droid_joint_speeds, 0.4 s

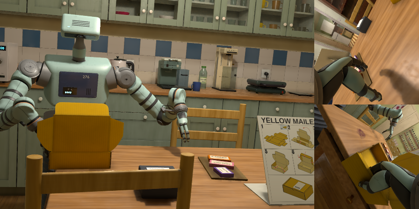R joints 50 29 -14 88 103 -108 -30, 564 -134 36, 19 2 -98, -9 100 0, 3, tips 17 33 104, 21 49 105, 4 48 104. L joints 11 47 24 121 77 -105 29, 459 449 83, 3 22 -97, -99 15 0, 71, tips 12 3 105, 18 -81 105, 3 -81 105. Torso joints 157. Base. Camera 2012 -162 460, -95 29 -14, 28 96 8

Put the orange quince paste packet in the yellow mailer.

[-0.01, 0.00, 0.01, -0.01, 0.01, 0.00, -0.01, 1.00, 0.000, 0.000, 0.000, 0.002, 0.010, 0.004, 0.000, 0.000, 0.000, 0.01, 0.01, -0.01, 0.01, 0.00, -0.01, 0.02, 0.12, 0.000, 0.000, 0.000, 0.000, 0.000, 0.000, 0.000, 0.000, 0.000, 0.000, 0.012, 0.271, -0.228]
